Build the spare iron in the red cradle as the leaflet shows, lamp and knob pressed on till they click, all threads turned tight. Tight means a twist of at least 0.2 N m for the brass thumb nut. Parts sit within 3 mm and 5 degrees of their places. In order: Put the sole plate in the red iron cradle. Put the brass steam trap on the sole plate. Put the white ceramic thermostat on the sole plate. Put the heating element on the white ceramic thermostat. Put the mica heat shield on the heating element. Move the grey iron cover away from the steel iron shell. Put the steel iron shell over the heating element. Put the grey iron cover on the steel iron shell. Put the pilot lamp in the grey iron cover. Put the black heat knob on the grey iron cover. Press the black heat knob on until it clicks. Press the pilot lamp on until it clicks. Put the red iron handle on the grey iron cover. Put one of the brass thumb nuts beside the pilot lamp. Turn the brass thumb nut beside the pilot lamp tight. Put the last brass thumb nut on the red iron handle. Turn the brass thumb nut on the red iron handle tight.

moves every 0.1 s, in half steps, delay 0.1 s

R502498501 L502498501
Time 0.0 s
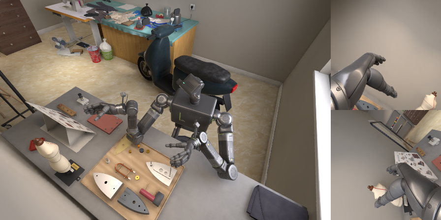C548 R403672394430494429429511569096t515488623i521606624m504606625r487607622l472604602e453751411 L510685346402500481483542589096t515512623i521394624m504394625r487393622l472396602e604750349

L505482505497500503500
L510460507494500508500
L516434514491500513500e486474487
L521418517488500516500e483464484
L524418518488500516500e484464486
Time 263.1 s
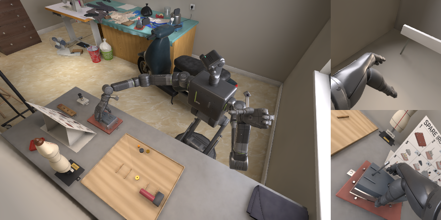C548 R388753458500600499450499414096t515489623i521605624m504605625r488605622l472603603e464708520 L575607344419456461441559556096t515512623i521394624m504394625r487393622l472396602e609717350

R504460501l500501499
R502470501
Rl500499501
hold
Rl500499501
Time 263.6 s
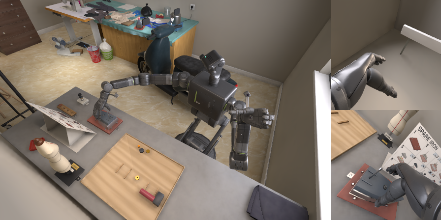C548 R388746458500600499450499414096t515489623i521605625m504605625r488605622l472604602e464706520 L575607344419456461441559556096t515512623i521394624m504394625r487393622l472396602e609717350

Rl500501500
hold
Rt500499500i499500500m500490500r500497500
Ri497501500m500466493r499476499l501489505
Ri495501500m501446471r501443479l504458502
Ri495501499m502451454r502440454l507439479
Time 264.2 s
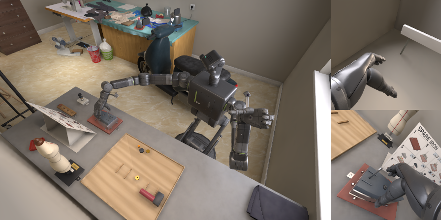C548 R388746458500600499450499414091t515488623i519605624m504583623r487591622l473596606e464706520 L575607344419456461441559556096t515512623i521394624m504394625r487393622l472396602e609717350

Rr503462448l506450454
Rm500491480r501489463l502477456
Rm501498493l501497476
Rm501499494l500501492
Rr500500499
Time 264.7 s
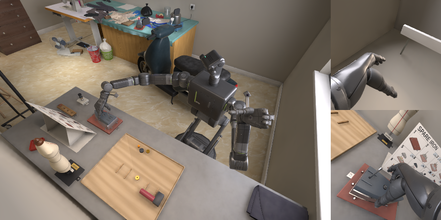C548 R388746458500600499450499414071t515488623i515606623m506544578r490540567l479538563e464706520 L575607344419456461441559556096t515512623i521394624m504394625r487393622l472396602e609717350

Rm500500497l500501497
hold
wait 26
R502470499t500502501i500492502
R504442499t500507501i500486502
R505410496t500512501i500483501
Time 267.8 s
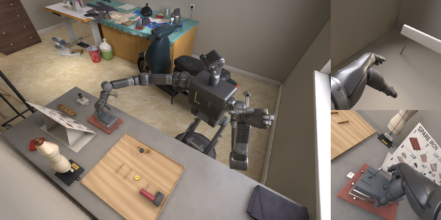C548 R388745458500600499450499414070t515488623i515605624m506543574r490540566l478539560e463706520 L574607344419456461441559556096t515512623i521394624m504394625r487393622l472396602e609718350

R514398492498502499500t500513501i500487500
R535404476494508493500i500489500
R557428459489516491500t500505499i500487500
R574466446486522487500t500503498i500487500e508500535
R582500439484524486500t500507499i500488500
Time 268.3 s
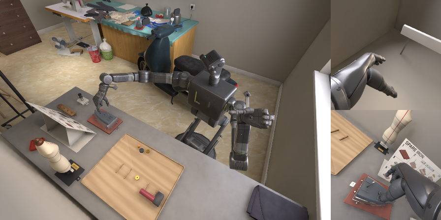C548 R393724453503600495445497416044t515504625i515582625m506543574r490540566l478539560e463700521 L575607344419456461441559556096t515512623i521394624m504394625r487393622l472396602e610717350

R587522434481524485500t500511500i500495500
R587528434481524485500t500511500i500495500
R587530434481524483500t500511500i500496500
R588530436481524483500t500510500
R587530434481524485500t500503500i500499500
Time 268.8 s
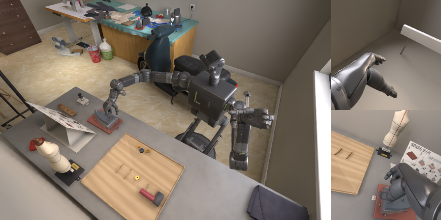C548 R414728437512597479429494430026t515516624i515570625m506543574r490540566l478539560e465703529 L575607344419456461441559556096t515512623i521394624m504394625r487393622l472396602e609717350

R587530434481526485500t500508499i501489498m500500499r500500499l501500499
R587530434481526485500t500501500i500499500m500500501r501500500l501500500
R590530435481524485500t500504500m500500501e500520485
R588530436481524485500t500509498i500495498m500500499r500500499l500500499
R586530436481524485500t502521495i503481494m500500497r500500497l500500498
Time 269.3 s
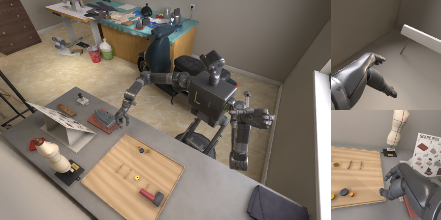C548 R436736420518590461415494448016t515523624i516566625m506543574r491540566l479539559e466709528 L575607344419456461441559556096t515512623i521394624m504394625r487393622l472396602e609717350

R584538437481524485500t500502500i500499500m500501500r499500500l500500501
R579548440482524487500t500494502i499509502m500500501r500500501l500500501
R567566450486520487500m500500502
R550576463489514491500
R531574479494508493500
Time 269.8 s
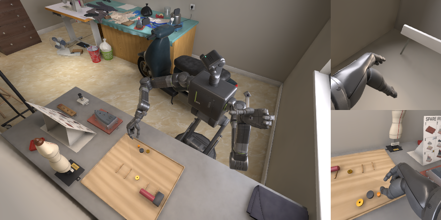C548 R455747405519581445406498465012t515528624i516566625m506544574r490540566l479539559e467720519 L575607344419456461441559556096t515512623i521394624m504394625r487393622l472396602e609718351

R514560492e511528495
R504534501498502501500e504510501
hold
hold
hold
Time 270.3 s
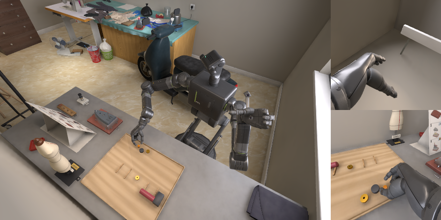C548 R459759402519579441405500469015t515526625i516568625m506543574r490540566l479539559e469727517 L575607344419456461441559556096t515512623i521394624m504394625r487393622l472396602e609717350

hold
hold
R501498502
R499498502
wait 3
Re506512498
Re515532496
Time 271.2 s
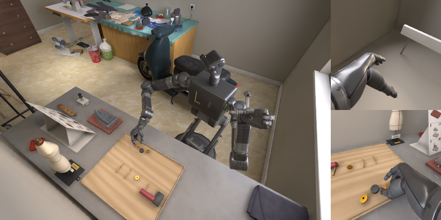C548 R459759402519579441405500469015t515526625i516568625m506543574r490540566l479539559e469727517 L575607344419456461441559556096t515512623i521394624m504394625r487393622l472396602e609718350

Re526548495
Re531556491
Re534558488
Re537560485
Re541558482
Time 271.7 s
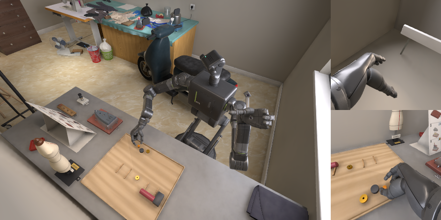C548 R459759402519579441405500469015t515526625i516568625m506543574r490540566l479539559e475737516 L575607344419456461441559556096t515512623i521394624m504394625r487393622l472396602e609718350

Re543558477
Re540548478
hold
R501498502
hold
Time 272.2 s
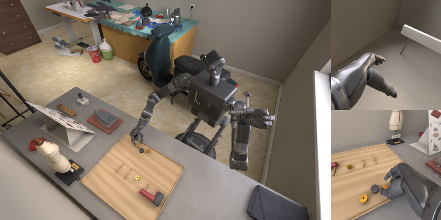C548 R459759402519579441405500469015t515526625i516568625m506543574r490540566l479539559e484749512 L575607344419456461441559556096t515512623i521394624m504394625r487393622l472396602e609717350

hold
hold
R502512501
R503526503
R503532503502500499500
R501524502
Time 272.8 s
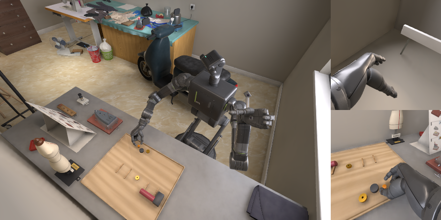C548 R459762402519579441405500469015t515526625i516568625m506543574r490540566l479539559e485750513 L575607344419456461441559556096t515512623i521394624m504394625r487393622l472396602e609718350

R500518500
R501514502
R501508502
hold
hold
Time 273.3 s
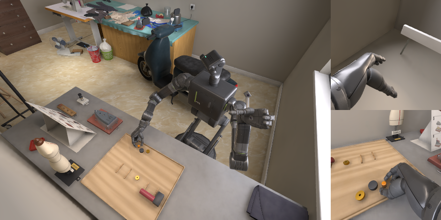C548 R459767402519579442405500469015t515526625i516568625m506543574r490540566l479539559e487751513 L575607344419456461441559556096t515512623i521394624m504394625r487393622l472396602e609718350

hold
Rt500506500i500497500
hold
Rt500506500i500496500
Rt500505500i500496500
Rt500505500
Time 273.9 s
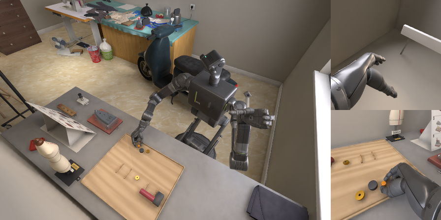C548 R459767402519579442405500469007t516532625i516564625m506543574r490540566l479539559e487752513 L575607344419456461441559556096t515512623i521394624m504394625r487393622l472396602e609718350

Rt500505500i500496500
Rt499501499i500496500
Rt500503499i500498500
Rt501509497i501493498m500500498r500500499l500500499
Rt502515496i502489496m500500497r500500497l501500497
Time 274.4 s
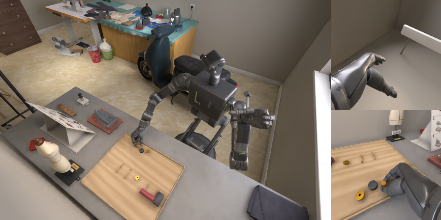C548 R459767402519579442405500469003t515534625i516562626m506543574r490540566l479539559e487751513 L575607344419456461441559556096t515512623i521394624m504394625r487393622l472396602e609718350

Rt501515495i502487495m500500497
Rt501515495i502486495m500500497r500500497
Rm500500497r500500497l501500497
Rm500500497
Rm500500497r500500497
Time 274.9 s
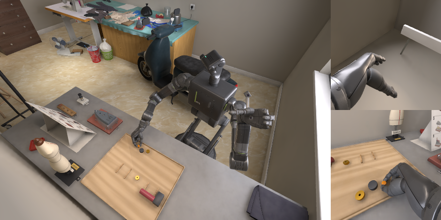C548 R459767402519579442405500469001t515536624i516561625m506544570r490540562l479539555e487751513 L575607344419456461441559556096t515512623i521394624m504394625r487393622l472396602e609718350

R501494502m500500497r500500497l500500498
R501480502
R499460502m500500497r499501497l500501498
R488436510500502500500
R475420522500504500500
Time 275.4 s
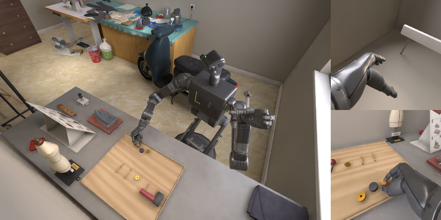C548 R458762403519579442405500469001t515536624i516561625m506544565r490540558l479540552e486751513 L575607344419456461441559556096t515512623i521394624m504394625r487393622l472396602e609718350

R453422540500506500500t502514495m500501498r500501499l500501499
R433434558500508500500
R422444568500510500500
R418450569500510500500r500502499l500501499e476456548
R416452570500510500500e480454545
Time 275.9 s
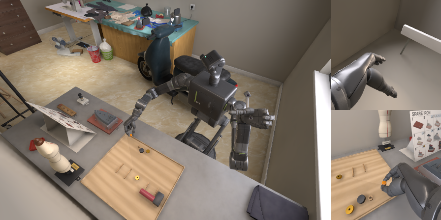C548 R444746414515579441403500476002t515536624i516561625m506545563r490541557l479541551e479742518 L575607344419456461441559556096t515512623i521394624m504394625r487393622l472396602e609718350

R416452570500510500500e483456542
R417452567500510500500e485460535
R417452567500510500500
R418452569500510500500
R418452569498510501500
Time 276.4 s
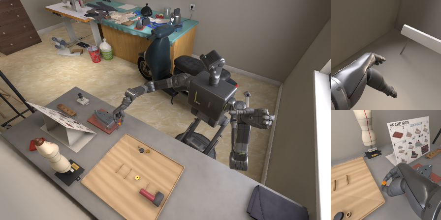C548 R422735431510579440401500484002t515536624i516561625m506545563r490543556l478542550e475732527 L575607344419456461441559556096t515512623i521394624m504394625r487393622l472396602e609718350

R418452569501512502500
R418452569501512502500
R418452569501510502500
R418452569500510500500
R419452567500510500500
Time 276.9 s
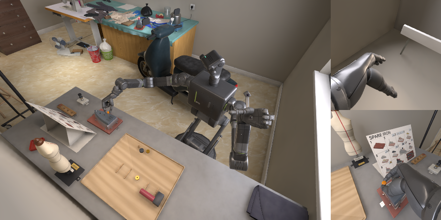C548 R401724448505579439400500492002t515536624i516561625m506545563r490543556l478542550e472723531 L575607344419456461441559556096t515512623i521394624m504394625r487393622l472396602e609717350

R419456567500512500500
R417474567501512502500
R421500566501510502500
R441546548501508502500
R465584531
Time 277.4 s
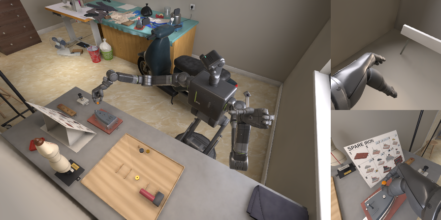C548 R380718464500579439400500501002t515536624i516561625m506545563r490543556l478542550e468716527 L575607344419456461441559556096t515512623i521394624m504394625r487393622l472396602e609717350

R487610512
R497608505500502500500
R502590499
R504566499e512520507
R504534499
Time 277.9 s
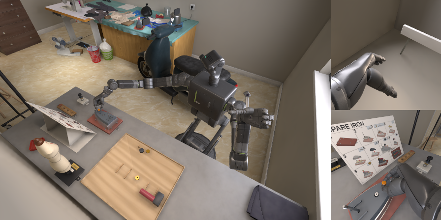C548 R377743466499579439400500503002t515536624i516561625m506545563r490543556l478542550e471724528 L574607344419456461441559556096t515512623i521394624m504394625r487393622l472396602e609718350

hold
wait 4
R504496499
R503496497
Rt503514495
R504496499
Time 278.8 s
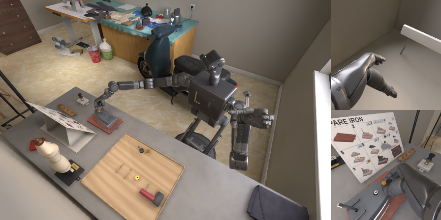C548 R377746466498579439400500503002t515536624i516561625m506545563r490543556l478542550e472725529 L574607344419456461441559556096t515512623i521394624m504394625r487393622l472396602e609718351

hold
hold
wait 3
R500498500
R498500501
R500500500500498500500
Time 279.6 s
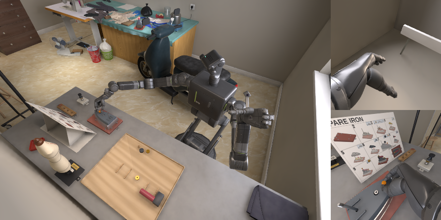C548 R377746466498579439400500503002t516536624i516561625m506545563r490543556l478542550e472725529 L574607344419456461441559556096t515512623i521394624m504394625r487393622l472396602e609718351

hold
R502496499
hold
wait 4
R502498501
R502502499500502500500t501514496
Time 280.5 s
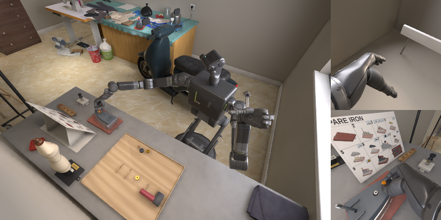C548 R376747466499579439400500502002t516536624i516561625m506545563r490543556l478542550e471725528 L574607344419456461441559556096t515512623i521394624m504394625r487393622l472396602e609718350

R502508499
R504510499
R504508501
hold
hold
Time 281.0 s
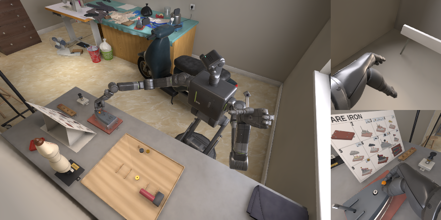C548 R376749466499579439400500503002t516536625i516561625m506545563r490543556l478542550e472726528 L574607344419456461441559556096t515512623i521394624m504394625r487393622l472396602e609718350

R502496499
hold
hold
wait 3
Rt500508497i501491497
Rt500501500i500499500
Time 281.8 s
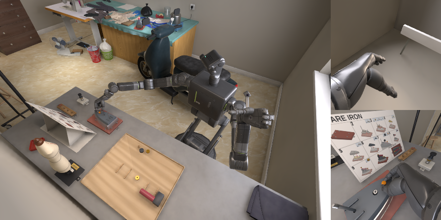C548 R376749466499579439400501503002t516536625i516561625m506545563r490543556l478542550e472726528 L575607344419456461441559556096t515512623i521394624m504394625r487393622l472396602e609718350

Rt500499500i500501500
Rt500499500i500502500
Rt500498500i500502500
Rt500497500i500502500
Rt500489500i500507500m500499503r500498502l500499502
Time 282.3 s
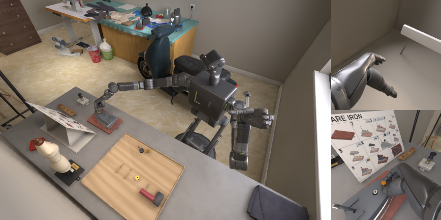C548 R376749466499579439400501503005t516534625i516564625m506545563r490543556l478542550e472726528 L575607344419456461441559556096t515512623i521394624m504394625r487393622l472396602e609718350

Rt499488499i500508500m500498504r500499504l500499503
Rm500498507r500498507l501498506
Rt499497500m500499507l500499504
Rt499501500i499501500m500501506r500500504
Ri499501500m500501504r500500502l500500502
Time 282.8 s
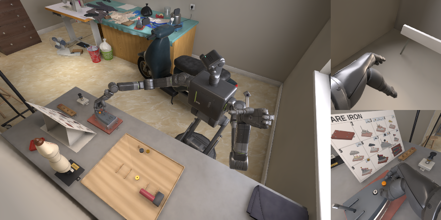C548 R376749466499579439400501503020t516522624i516571625m506543570r490541562l479540556e472726528 L575607344419456461441559556096t515512623i521394624m504394625r487393622l472396602e609718350

Rr500499503l501499504
Rt500506499i500495499r500499502l501499503
Rt500507499i501493499m500500497r500500498l501500499
R502496501m500500498r500500498l501500498
R502474501t500501500i500499500m500500498r500500498
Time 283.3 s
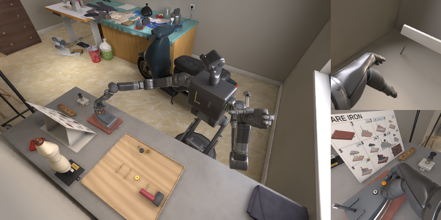C548 R376749466499579439400501503013t515528624i515568625m507543573r490540565l479539559e472726528 L575607344419456461441559556096t515512623i521394624m504394625r487393622l472396602e609718350

R504444499t500493501i500505501m500500501r500500501l500500501
R504408499500500500500t500488501i499510501m500500502r500500502l500500502
R506390498t500489501
R514382492500498500500m500500502r500500502
R527388480500496500500i500502500l500500501
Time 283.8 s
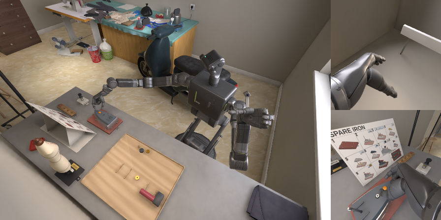C548 R377734466499579439400501503023t515520624i515574625m507543573r490540565l479539559e469721528 L575607344419456461441559556096t515512623i521394624m504394625r487393622l472396602e610718350

R551420459500494500500
R574458439500492500500
R589498427500490500500
R593518426500490500500
R593528426500490500500e513528511
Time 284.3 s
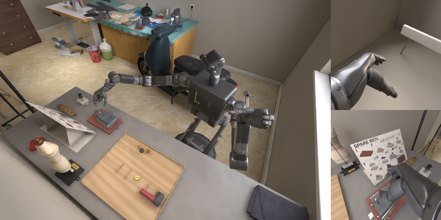C548 R390719455502579439400501498027t515517625i515576626m507543574r490540566l479539560e469718528 L575607344419456461441559556096t515512623i521394624m504394625r487393622l472396602e609718351

R593530424500488500500e512526505
R591530424498488501500
R591530424498488501500
R591532426499490498500
R591530426499490498500
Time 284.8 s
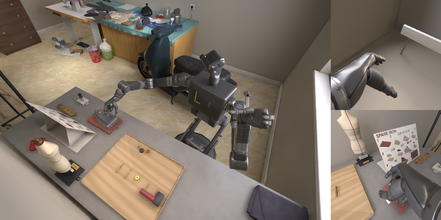C548 R412726437507579439401500489027t515517625i515576626m507543574r490540566l479539560e472725528 L575607344419456461441559556096t515512623i521394624m504394625r487393622l472396602e609717350

R591530426500490500500
R589530427500490500500
R591530426500490500500
R591532426500490500500
R589530427500490500500
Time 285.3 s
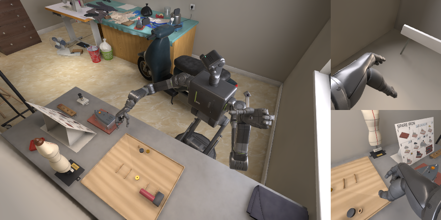C548 R434735419512579440402501481027t515517625i515576626m507543574r490540566l479539560e474734519 L575607344419456461441559556096t515512623i521394624m504394625r487393622l472396602e609718350

R587530427500490500500
R589534427500490500500
R586544430500490500500e521532450
R575560441500490500500
R560578454
